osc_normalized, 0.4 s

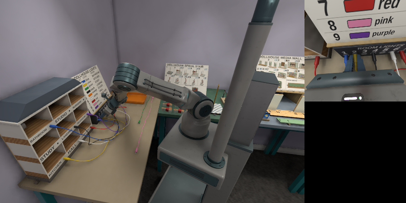R 666 124 841, 63 26 -73, 38 -93 0, 11. Base. Camera -57 652 1426, 45 -75 -49, -86 -52 2

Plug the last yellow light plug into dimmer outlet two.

[-0.078, -0.028, 0.000, -0.001, 0.004, -0.002, 0.62, 0.005, 0.000, 0.001]
